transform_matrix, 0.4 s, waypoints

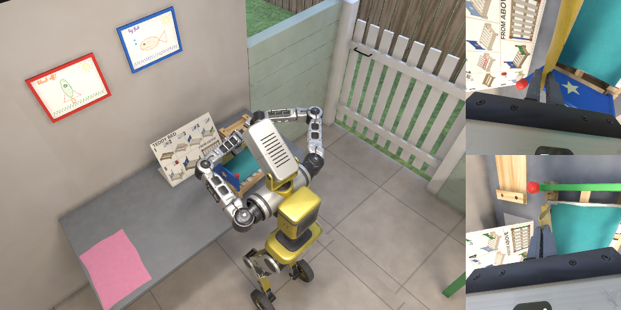R 522 -241 229, 42 -3 -91, -88 -28 -39, 2. L 509 -44 228, 48 17 -86, -87 -5 -50, 11. Base. Camera -531 649 1606, 54 -38 -75, -64 -76 -7
right matrix: 0.243 -0.876 0.417 0.522 -0.960 -0.280 -0.027 -0.241 0.140 -0.394 -0.908 0.229; gripper: 0.002
left matrix: 0.129 -0.867 0.482 0.509 -0.985 -0.054 0.165 -0.044 -0.117 -0.496 -0.860 0.228; gripper: 0.011
base: 0.000 0.000 0.000

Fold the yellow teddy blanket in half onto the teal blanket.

right matrix: 0.240 -0.887 0.394 0.499 -0.960 -0.276 -0.037 -0.243 0.142 -0.370 -0.918 0.215; gripper: 0.004
left matrix: 0.129 -0.868 0.479 0.486 -0.985 -0.054 0.167 -0.045 -0.119 -0.493 -0.862 0.215; gripper: 0.008
base: 0.000 0.000 0.001
